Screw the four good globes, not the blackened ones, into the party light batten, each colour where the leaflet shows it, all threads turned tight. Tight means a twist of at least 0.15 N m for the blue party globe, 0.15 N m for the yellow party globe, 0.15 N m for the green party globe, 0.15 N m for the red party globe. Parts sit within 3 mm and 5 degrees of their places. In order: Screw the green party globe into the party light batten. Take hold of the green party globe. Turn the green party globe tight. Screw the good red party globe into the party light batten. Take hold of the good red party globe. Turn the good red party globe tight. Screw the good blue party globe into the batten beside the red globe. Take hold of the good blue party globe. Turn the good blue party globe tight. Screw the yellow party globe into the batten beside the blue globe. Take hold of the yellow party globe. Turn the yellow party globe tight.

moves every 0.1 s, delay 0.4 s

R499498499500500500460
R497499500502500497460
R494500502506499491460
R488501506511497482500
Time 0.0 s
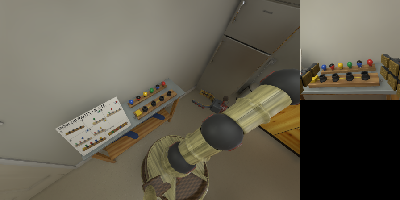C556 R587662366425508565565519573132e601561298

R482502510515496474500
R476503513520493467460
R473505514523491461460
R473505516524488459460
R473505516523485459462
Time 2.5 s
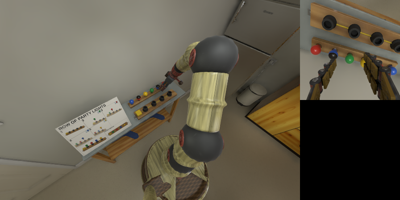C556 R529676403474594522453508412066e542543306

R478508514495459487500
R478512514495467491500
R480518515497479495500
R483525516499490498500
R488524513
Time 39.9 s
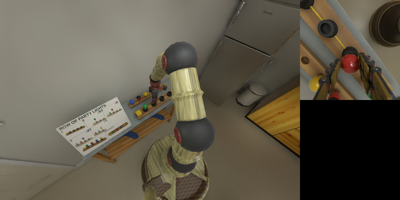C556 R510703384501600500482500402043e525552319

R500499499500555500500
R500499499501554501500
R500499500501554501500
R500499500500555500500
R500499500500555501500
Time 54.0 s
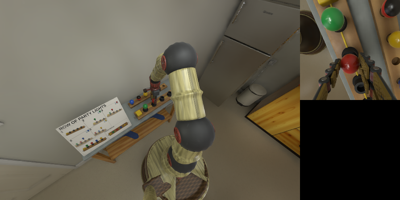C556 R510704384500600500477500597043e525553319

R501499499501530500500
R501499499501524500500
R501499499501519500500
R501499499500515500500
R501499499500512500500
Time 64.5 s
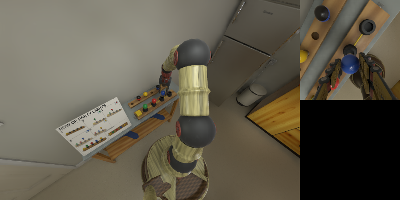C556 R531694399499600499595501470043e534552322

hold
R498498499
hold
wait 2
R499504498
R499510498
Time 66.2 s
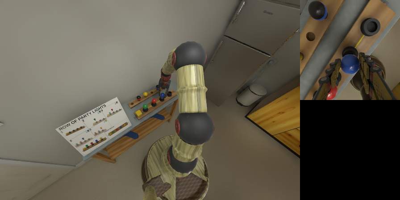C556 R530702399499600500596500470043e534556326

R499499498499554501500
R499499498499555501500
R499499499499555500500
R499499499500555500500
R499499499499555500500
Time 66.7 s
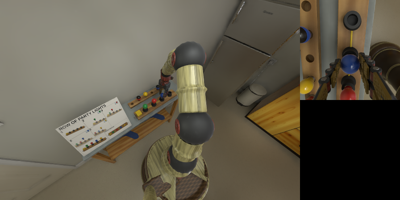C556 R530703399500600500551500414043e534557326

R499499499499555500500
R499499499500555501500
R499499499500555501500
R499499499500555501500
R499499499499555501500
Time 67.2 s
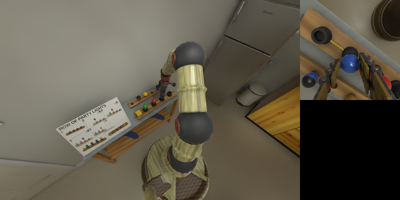C556 R530703399500600500465500406043e534557327

R499499500499555501500
R499499500500555501500
R499499500500555501500
R499499500500555501500
R500499500500555501500
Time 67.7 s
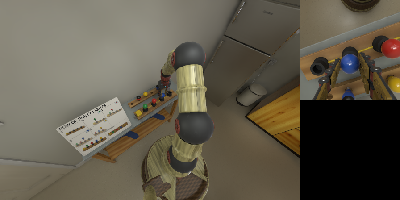C556 R530703399500600500401500487043e534557327

R500499500501555501500
R500499500501555500500
R500499500500555500500
R500499499500555500500
R500499499500555500500
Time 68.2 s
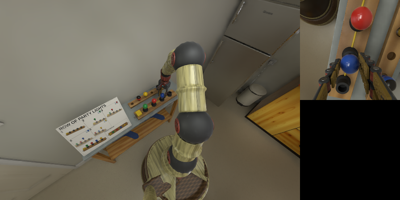C556 R530703399500600499427500569043e534557327

R500499499500555500500
R500499499500555500500
R500499499500555500500
R500499499500554500500
R500499499500545500500
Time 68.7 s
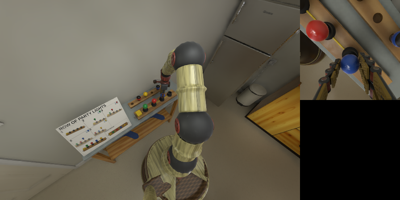C556 R530703399500600500517500598043e534557327

R500499499500534500500
R500499499500519500500
hold
R500499498500501500500
hold
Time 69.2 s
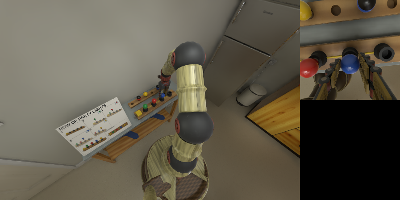C556 R530703399500600500588500548043e534557327

R500499498500500500513
hold
hold
hold
hold
hold
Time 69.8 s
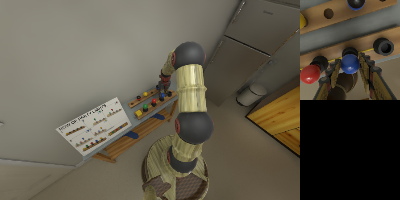C556 R530703399500600500593500538044e534557327

R500498500500498500500
R500498499500487500500
R500498499500474500500
R499498498500460500500
R499498499500451500500
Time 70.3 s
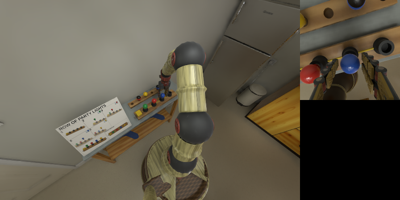C556 R530703398500600500593500538056e534557327

R500498499500447500500
R500499499501446500500
R500499498501446500500
R500498498500446500500
R500498499500446500500
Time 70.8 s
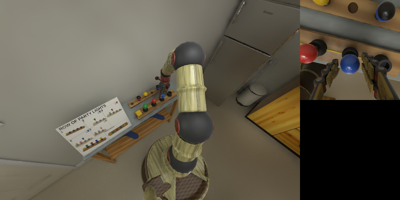C556 R530703399500600500553500585056e534557327

R500498499500446500500
R500499499500445500500
R500498499500445500500
R500498499501446500500
R499498498501446500500
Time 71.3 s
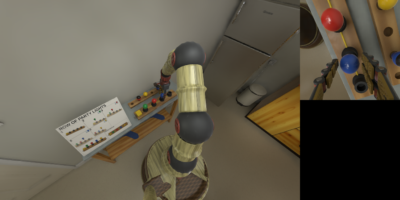C556 R530703399500600500451500587056e534557327

R499498498500446500500
R500498499500446500500
R500498500500446500500
R500499499500447500500
R500499498501455500500
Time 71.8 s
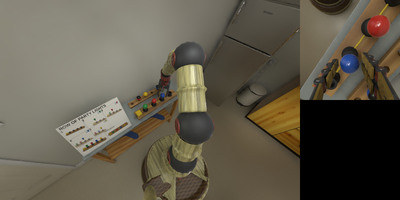C556 R530703398500600500400500507056e534557327

R500499498501467500500
R500498498500482500500
R499498499500493500500
hold
R500498499500500500484
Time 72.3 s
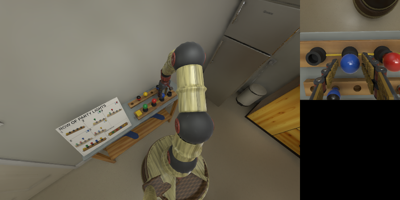C556 R530704398499600500428500431056e534557327

hold
R500498499
hold
hold
hold
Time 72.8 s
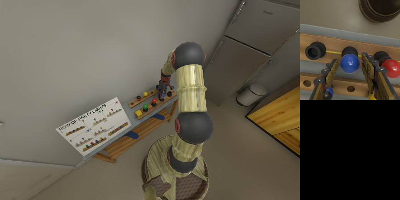C556 R530703399499600500432499426056e534557327

hold
hold
R500498499500503500500
R500498499500513500496
R500498499500526500500
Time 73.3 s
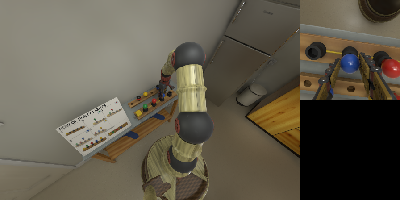C556 R530703399499600500432499427043e534557327

R500498498500540500500
R500499498500549500500
R500499498500553500500
R500499499500554500500
R499498499499555500500
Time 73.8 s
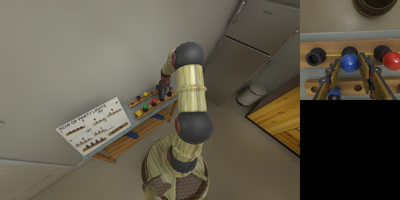C556 R530703399499600500416499446043e534557327

R499498499499555500500
R499498498500554500500
R499498498500554500500
R499498499500554500500
R499498499500554500500
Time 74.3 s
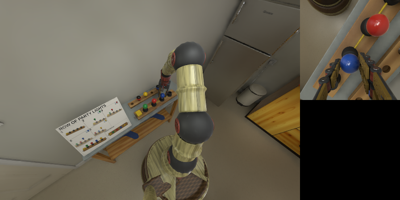C556 R530704399499600500408500538043e534557327

R499498499500554500500
R499498499499555500500
R499498499499555500500
R499498499499554500500
R499498499499554500500
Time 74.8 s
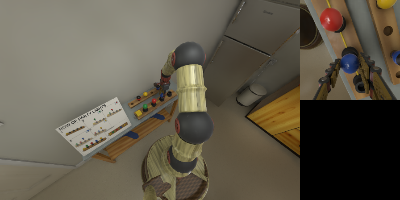C556 R530704399500600500480500598043e534557327

R499498499499553501500
R499498499500545501500
R499498499500534501513
R499498500499519501500
hold
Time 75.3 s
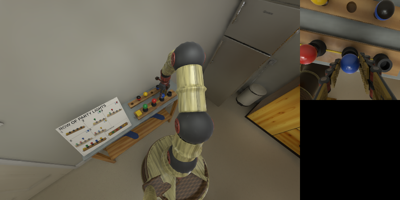C556 R530704398500600500570500572043e534557327

hold
hold
hold
hold
hold
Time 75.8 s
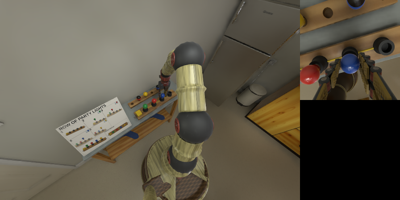C556 R530704399500600500593500537045e534557327

R500498498501498500500
R500499498501487500500
R500499498500473500500
R500498499500458500500
R500498499501449500500
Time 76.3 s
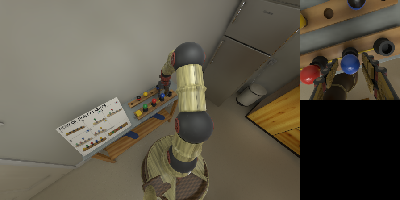C556 R530704399499600500592501538056e534557327

R500498499501445500500
R500498498500444500500
R500498499500444500500
R500499499501444500500
R500499499501444500500
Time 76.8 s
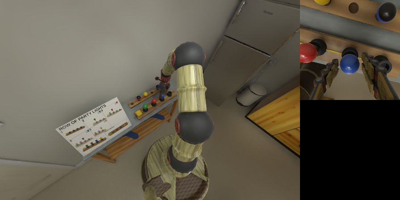C556 R530704398499600500542500591056e534557327

R499498498500444500500
R499498499500444500500
R500498499501444500500
R500498499501444500500
R500498498501444500500
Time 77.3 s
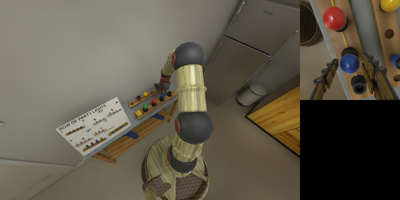C556 R530704398499600500446500584056e534557327

R500498499500443500500
R500499499500445500500
R500498499501454500500
R500498498501466500500
R500498499500481500500
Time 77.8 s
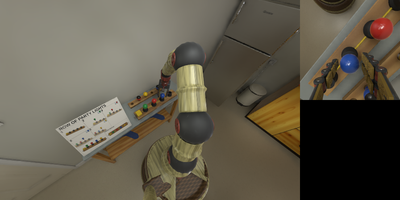C556 R530704398499600500400499508056e534557327

R499499499500493500500
hold
hold
R500498498500500499484
hold
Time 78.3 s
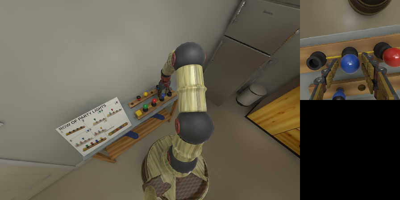C556 R530704399499600500414499448056e534557327

R500498499
hold
hold
hold
hold
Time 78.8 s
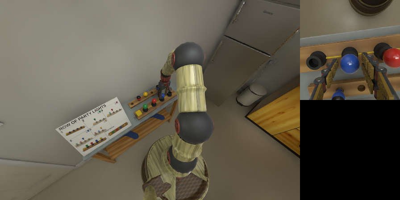C556 R530704398500600500414500448056e534557327

hold
R500498499500502500500
R500498499500514500496
R500498498500527500500
R500498498500541500500
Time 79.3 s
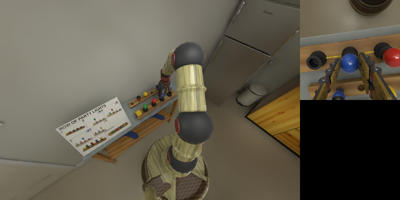C556 R530704399500600500414500448043e534557327

R499498499500551500500
R499498499500555500500
R499498499500556500500
R499498499500556500500
R499498499500556500500
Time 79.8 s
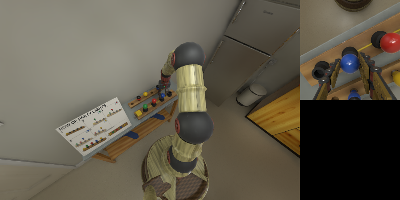C556 R530704398500600500400500501043e534557327

R499498499500556500500
R499498499500557500500
R499498499500557500500
R499498499500556500500
R499498499500556500500
